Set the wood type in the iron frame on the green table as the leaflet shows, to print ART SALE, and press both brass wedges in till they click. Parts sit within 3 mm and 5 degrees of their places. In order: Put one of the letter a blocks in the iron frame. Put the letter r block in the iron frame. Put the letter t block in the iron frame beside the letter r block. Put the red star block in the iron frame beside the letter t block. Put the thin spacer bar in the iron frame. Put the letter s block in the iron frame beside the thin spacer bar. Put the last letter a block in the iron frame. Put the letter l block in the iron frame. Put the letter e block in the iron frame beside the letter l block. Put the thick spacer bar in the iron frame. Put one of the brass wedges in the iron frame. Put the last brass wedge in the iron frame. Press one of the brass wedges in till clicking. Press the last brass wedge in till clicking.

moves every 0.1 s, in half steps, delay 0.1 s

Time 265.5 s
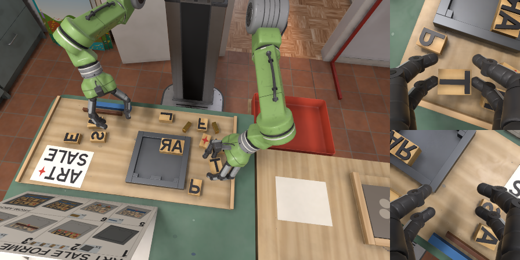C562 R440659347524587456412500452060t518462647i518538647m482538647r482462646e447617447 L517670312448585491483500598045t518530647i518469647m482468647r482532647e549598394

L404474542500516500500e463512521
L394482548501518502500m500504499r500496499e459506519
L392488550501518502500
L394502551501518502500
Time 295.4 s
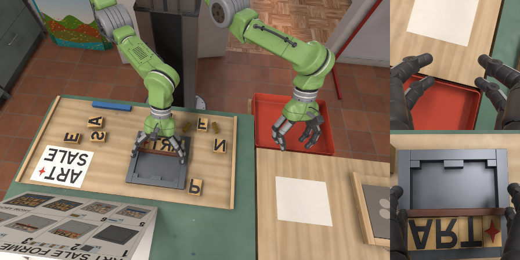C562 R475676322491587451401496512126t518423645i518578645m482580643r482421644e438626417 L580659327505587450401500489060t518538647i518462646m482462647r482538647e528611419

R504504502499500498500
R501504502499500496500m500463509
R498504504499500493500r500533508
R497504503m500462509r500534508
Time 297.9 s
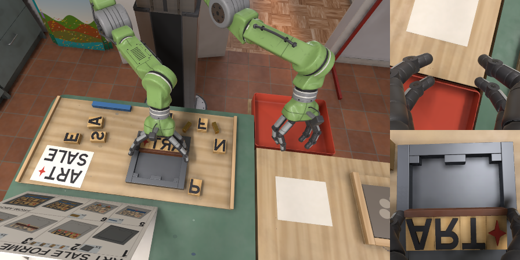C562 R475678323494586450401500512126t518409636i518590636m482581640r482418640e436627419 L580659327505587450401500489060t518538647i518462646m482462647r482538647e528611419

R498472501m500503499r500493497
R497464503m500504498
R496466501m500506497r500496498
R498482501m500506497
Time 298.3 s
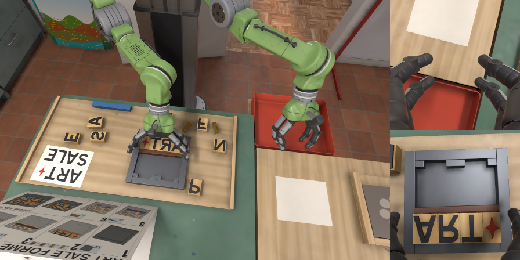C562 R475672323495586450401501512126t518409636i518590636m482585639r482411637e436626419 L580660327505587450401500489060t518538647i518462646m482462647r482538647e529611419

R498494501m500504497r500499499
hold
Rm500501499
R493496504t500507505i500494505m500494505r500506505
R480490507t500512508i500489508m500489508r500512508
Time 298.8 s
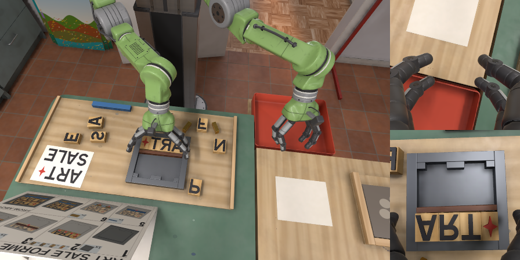C562 R475671323494587450401500512126t518409636i518590636m482590636r482410636e436625419 L580659327505587450401500489060t518538647i518462646m482462647r482538647e528611419

R456482514500498500500t500512508i500487508m500488508r500512508
R432476522500496500500t500511506i500486507m500487507r500513507
R413472527500494500500t500509503i500487504m500487504r500512504
R400474530500494500500t500507502i500490502m500488502r500512502
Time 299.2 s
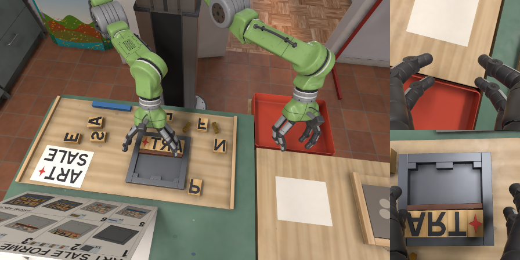C562 R467668325495586450401500511126t518423645i518578644m482578644r482422645e432626423 L580660327505587450401500489060t518538647i518462646m482462647r482538647e528611419

R393482531500494500500t500505501i500490501m500489501r500511501
R393492531501496502500t500504500i500488500m500488500r500512500
R394504530501496502500t500505500i500488500m500489500r500511500
R394512530501494502500t500509500i500488500m500489500r500511500
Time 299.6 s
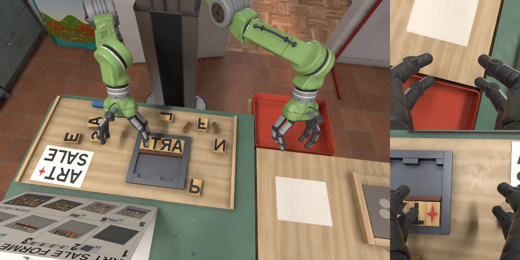C562 R444664332498587450400501506112t518432647i518560647m482560647r482440647e422628436 L580659327505587450401500489060t518538647i518462646m482462647r482538647e529611418

R395520531t500510500i500488500m500489500r500511500
R404524529498496501500t500510500i500488500m500489500r500511500
R421522525498496501500t500509500i500488500m500489500r500511500
R446516517t500509500i500495500m500490500r500510500
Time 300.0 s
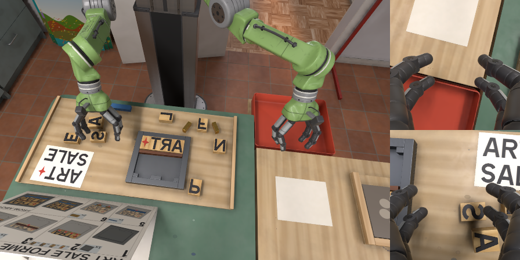C562 R426668337500587450400501502089t518443647i518548647m482548647r482452647e419629444 L580659327505587450401500489060t518538647i518462646m482462647r482538647e529611418

R469508510t500509500i500495500m500495500r500505500
R488504505t500509500i500496500m500496500r500504500
R497500503t500510500m500498500
Rt500500499i500495499m500494499r500506499
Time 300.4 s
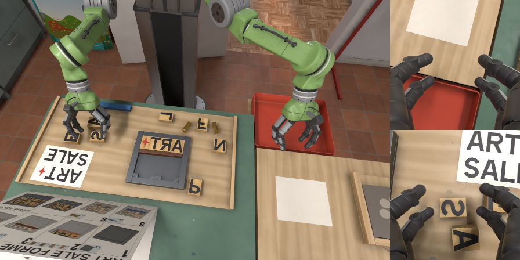C562 R418670339500587450400501501070t518455647i518540647m482540647r482460647e419629447 L580659327505587450401500489060t518538647i518462646m482462647r482538647e529611418

Rt500504499i500489498m500489498r500511498
Rt500501500i500499500m500499500r500501500
Rt500504500i500503501m500504501r500496501
R500498503
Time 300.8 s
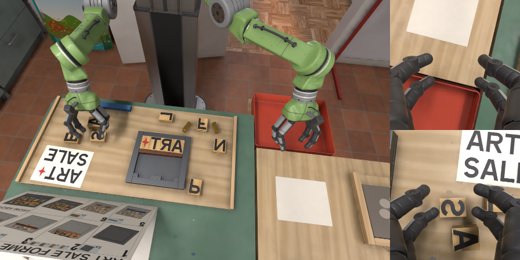C562 R418670339500587450400500501057t518460646i518533645m482532646r482468646e419629447 L580659327505587450401500489060t518538647i518462646m482462647r482538647e529611418

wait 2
Ri500501500
hold
R500502503500498500500
R504518499
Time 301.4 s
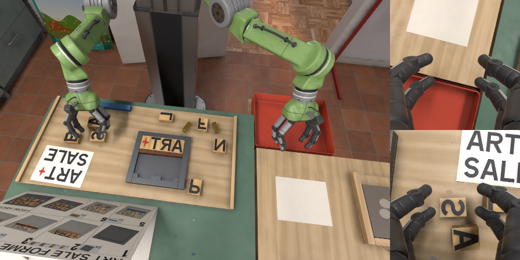C562 R418670339500587450400500501060t518462646i518538647m482538647r482462647e419629447 L580659327505587450401500489060t518538647i518462646m482462647r482538647e529611418

R507534496500496500500
R506540498
R503534500
R500524503
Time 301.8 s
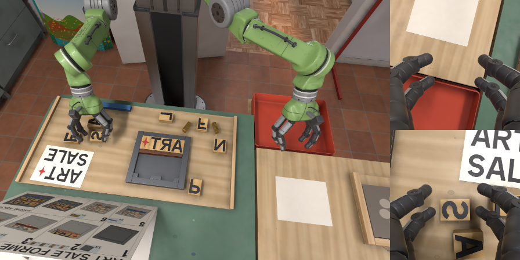C562 R419677339501587450400500499060t518462646i518538647m482538647r482462647e419631447 L580659327505587450401500489060t518538647i518462646m482462647r482538647e529611418

R500514503
R498506501
hold
hold
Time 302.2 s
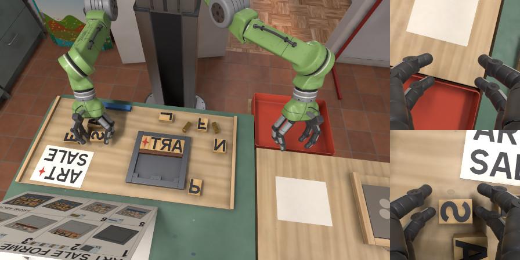C562 R419680339501587450400500499060t518462646i518538647m482538647r482462647e419631447 L580659327505587450401500489060t518538647i518462646m482462647r482538647e529611418

hold
R500498503t500505500i500495500m500495500r500505500
hold
Rt500505500i500495500m500495500r500505500
Rt500501500i500498500
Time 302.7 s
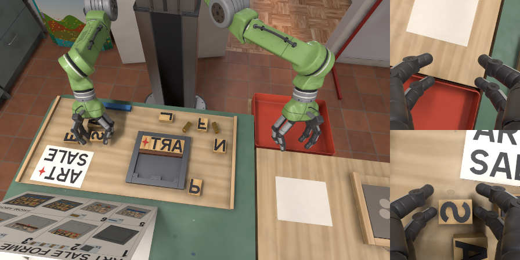C562 R419680339501587450400500499053t518465646i518535647m482534647r482465647e419631447 L580659327505587450401500489060t518538647i518462646m482462647r482538647e529611418

Rt500505500i500493499m500493499r500508499
Rt500502500i500498500m500498500r500502500
Rt500502500i500497500m500496499r500504499
Ri500501500m500499500r500501500
hold
Ri500501500m500498500
R498490501r500502499
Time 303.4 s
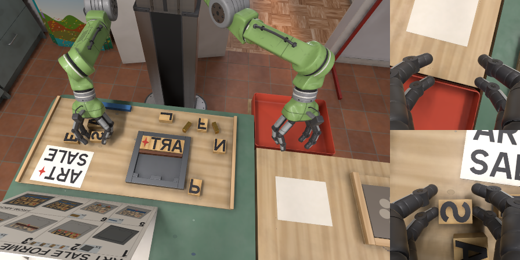C562 R419680339501587450400500499045t518470647i518530646m482532647r482468647e419631447 L580659327505587450401500489060t518538647i518462646m482462647r482538647e529611418

R498478501m500497499
R501464502
R504454502500498500500
R520454496500488500500r500503499
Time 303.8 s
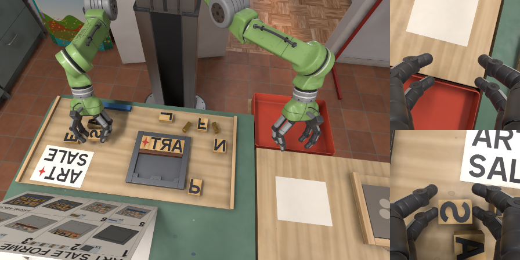C562 R420673339501587450400500499045t518470647i518530646m482531646r482468646e419630446 L580659327505587450401500489060t518538647i518462646m482462647r482538647e529611418

R544460486500474500500m500497500r500504500
R571468476500458500500
R595474466500442500500
R611476461500432500500m500496499
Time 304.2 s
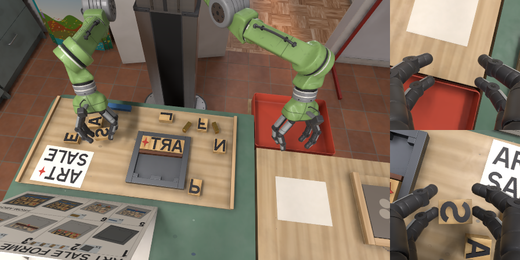C562 R434667334514587452404500471045t518470647i518531646m482532647r482468647e420629439 L580659327505587450401500489060t518538647i518462646m482462647r482538647e529611418

R618480460502430499500
R619486461502430499500r500504499
R618494463500428497500
R618504463499428498500m500496499
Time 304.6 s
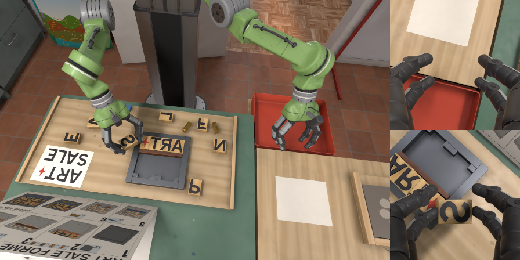C562 R456664327532587463425500434045t518470647i518531646m482531646r482469647e422626426 L580659327505587450401500489060t518538647i518462646m482462647r482538647e529611418

R618512463499428498500r500505499
R612518465500432497500
R605520466500436497500m500495500
R584520473499448498500
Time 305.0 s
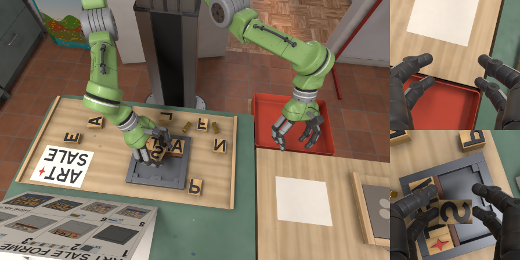C562 R480667319546587484466500406045t518470647i518531646m482531646r482469647e429621407 L580659327505587450401500489060t518538647i518462646m482462647r482538647e528611419

R557512483499464498500
R529506494499480498500
R510500499
Rm500494499
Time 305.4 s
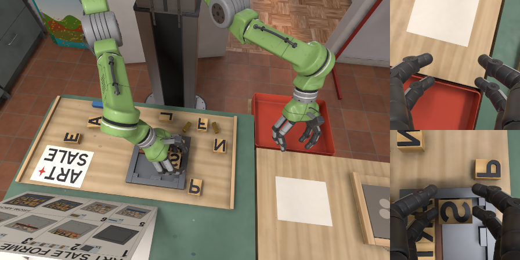C562 R491670316549587495488500401045t518470647i518531646m482531647r482469647e436615394 L580660327505587450401500489060t518538647i518462646m482462647r482538647e528611419

hold
Rr500506499
hold
hold
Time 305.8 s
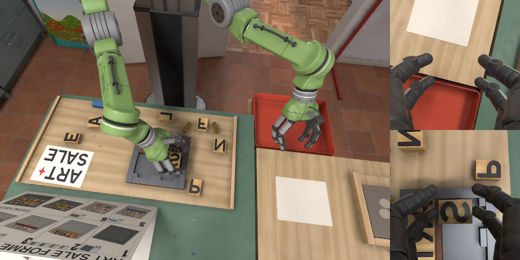C562 R491670316550587494488500401045t518470647i518531646m482531647r482469647e436615393 L580659327505587450401500489060t518538647i518462646m482462647r482538647e528611419

R498500501
Rm500494498
hold
Rm500494498
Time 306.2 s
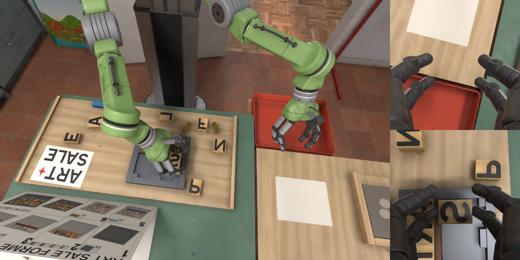C562 R491670316550587494488500401045t518470647i518531646m482531647r482469647e436615393 L580659327505587450401500489060t518538647i518462646m482462647r482538647e528611419

R498498501
R497500500503500500500
R495512494514500498500m500493499r500507499
R494524487526500496500
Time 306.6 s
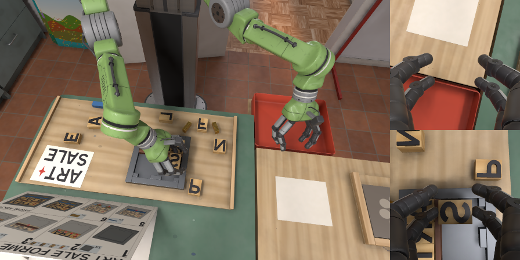C562 R491670316550587496488502401045t518470647i518531646m482531646r482469647e436614393 L580659327505587450401500489060t518538647i518462646m482462647r482538647e528611419

R495530485533500496500
R495526491530500495500
R501516504519500497500
R506504513
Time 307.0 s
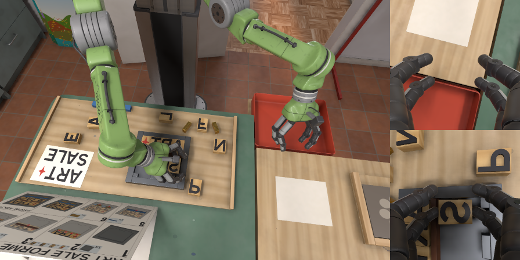C562 R490677313552584515489524403045t518470647i518531646m482531646r482469647e438603378 L580660327505587450401500489060t518538647i518462646m482462647r482538647e528611419

R505498515m500493499
R501496510m500493500
hold
Rr500507499
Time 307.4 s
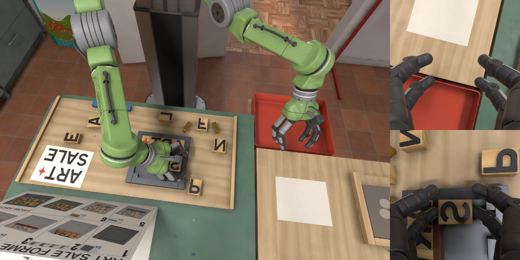C562 R491677315552584515489524404045t518470647i518531646m482531647r482469647e438603377 L580659327505587450401500489060t518538647i518462646m482462647r482538647e528611419

hold
Rr500508499
Rm500493499r500508499
Rt500497500i500503500m500496499r500505499
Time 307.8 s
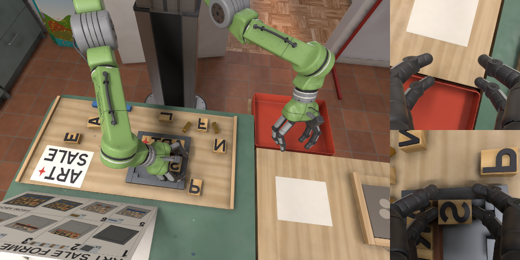C562 R491677315552584515489524404045t518470647i518531646m482531647r482469647e438603377 L580660327505587450401500489060t518538647i518462646m482462647r482538647e528611419

Rt500494500i500506500m500500499r500501499
Rm500501499r500500499
Rm500501499
Rm500502499r500499500
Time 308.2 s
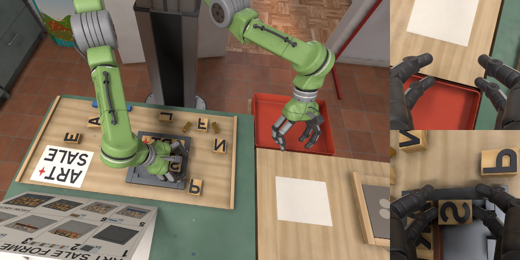C562 R492677315552584515489524404056t518464646i518536646m482532646r482468646e438603377 L580659327505587450401500489060t518538647i518462646m482462647r482538647e528611419

Rr500498500
Rm500503500r500497500
R498490504m500503501r500497500
R498480504
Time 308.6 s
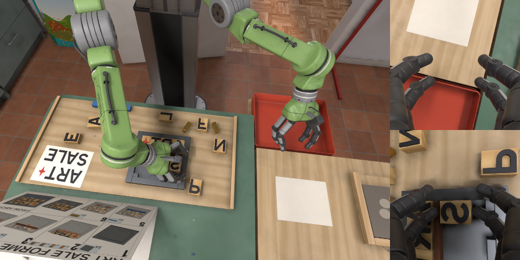C562 R492677315552584515489524404056t518464646i518536646m482535646r482466646e438603377 L580659327505587450401500489060t518538647i518462646m482462647r482538647e528611419

R495468504r500498500e497502505
R488462508e492508512
R469464519497498500500
R446472533496496501500
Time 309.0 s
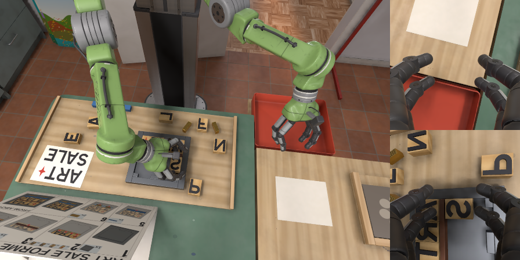C562 R490671316552584515489524403056t518464646i518536646m482536647r482464646e438604379 L580659327505587450401500489060t518538647i518462646m482462647r482538647e528611419

R420476548494494500500
R403476556492494499500
R392480561492494499500
R391484564493492501500
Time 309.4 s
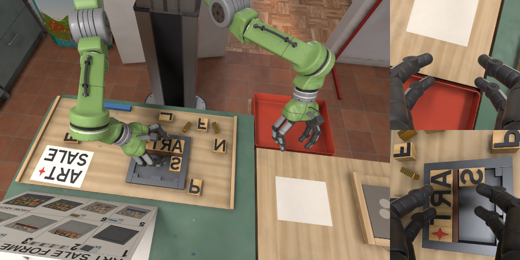C562 R471665326552585510492517402056t518464646i518536646m482536647r482464646e427613396 L580659327505587450401500489060t518538647i518462646m482462647r482538647e528610419

R390488562493492501500
R392496561493492501500
R392504561493492501500
R390508562491492502500
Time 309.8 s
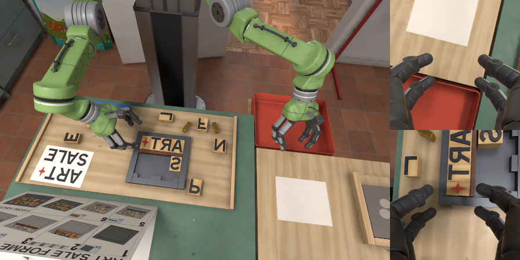C562 R451664337551586507496511401056t518464646i518536646m482536647r482464646e420616408 L580659327505587450401499489060t518538647i518462646m482462647r482538647e529610419

R390514562491492502500
R393518562493492501500
R397522559493492501500
R408522552493492501500
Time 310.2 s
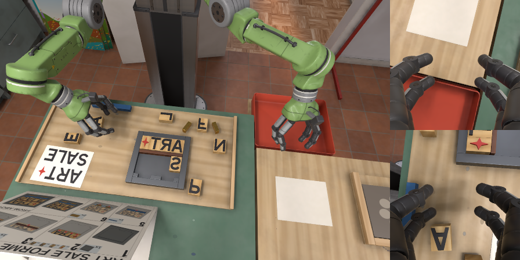C562 R430666349550586504501504400056t518464646i518536646m482536647r482464646e415619421 L580659327505587450401500489060t518538647i518462646m482462647r482538647e529610418

R432518540494494500500e490512522
R458512525e493510511
R479508513
hold
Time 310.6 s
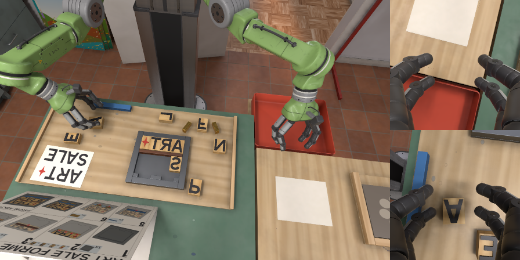C562 R417669356550586502504500400056t518464646i518536646m482536647r482464646e413621427 L580659327505587450401500489060t518538647i518462646m482462647r482538647e529611418

hold
hold
R501518504498500501500t500502500i500498500m500498500r500502500
R502536506t500503500i500495500m500495500r500505500
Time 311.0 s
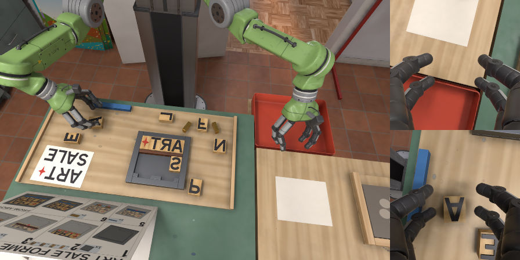C562 R417670356550587502504500400056t518464646i518536646m482536647r482464646e413621427 L580659327505587450401500489060t518538647i518462646m482462647r482538647e529611418

R501542504t500502500i500498500m500498500r500502500
R498534501t500503500i500495500m500495500r500504500
R498524501t500499500i500501500m500501500r500499500
R500516503t500499500m500501500
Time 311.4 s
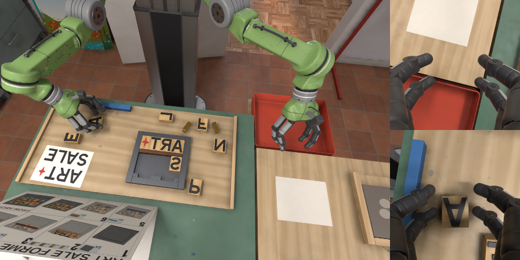C562 R417678356550587502504500400049t518467647i518532646m482532647r482467646e413624427 L580659327505587450401500489060t518538647i518462646m482462647r482538647e529611418

R500506503
hold
hold
hold
Rt500503500i500497500m500497500r500502500
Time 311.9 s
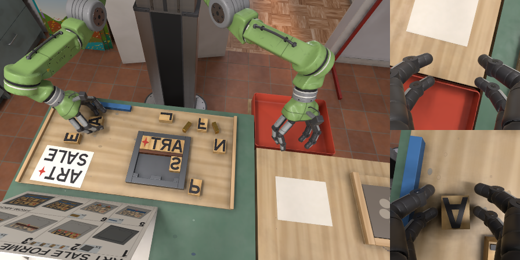C562 R417680357550587502504500400052t518466647i518534646m482534647r482466646e413625428 L580659327505587450401500489060t518538647i518462646m482462647r482538647e529611418

Rt500505500i500495500m500495500r500504500
Rt500505500m500495500r500504500
Rt500505500i500495500m500495500r500504500
Rr500504500
Ri500497500m500496499
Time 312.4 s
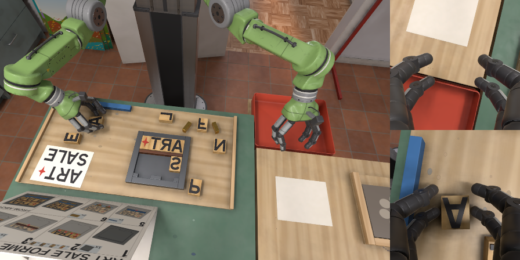C562 R417680357550587502504500400042t518471647i518529646m482529647r482470646e413625428 L580659327505587450401500489060t518538647i518462646m482462647r482538647e529611418

Rt500505499i500492498m500491498r500508499
Rt500509498i500488497m500486496r500513497
R500496503t500499500i500501500m500500501r500502500
R500484503
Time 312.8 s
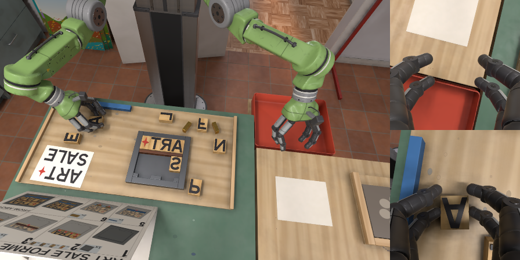C562 R417680357550587502504500400024t518479645i518519645m482526646r482472646e413625428 L580659327505587450401500489060t518538647i518462646m482462647r482538647e529611418

R500472500i500507502
R503458497500502500500m500499499r500503500
R509452492500508500500m500498499
R529456470500522500500
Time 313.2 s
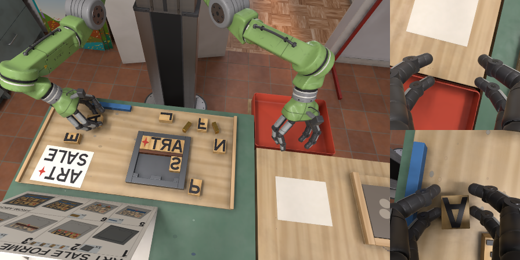C562 R417675356550587501503500400037t518474646i518526646m482528647r482472647e413623428 L580659327505587450401500489060t518538647i518462646m482462647r482538647e529611418

R553466445500540500500r500503500
R577472418500560500500m500497499
R593474402499574498500
R602478400497582500500
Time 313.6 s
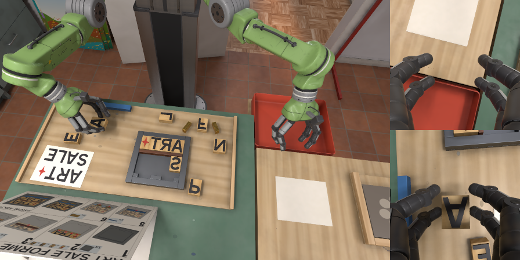C562 R430667343547587486470500404037t518473646i518526647m482528647r482473647e416622426 L579659327505587450401500489060t518538647i518462646m482462647r482538647e529611418

R601482409497584500500m500497499
R598490424497586500500m500496499r500504499
R593500436496586498500
R590510452494586500500
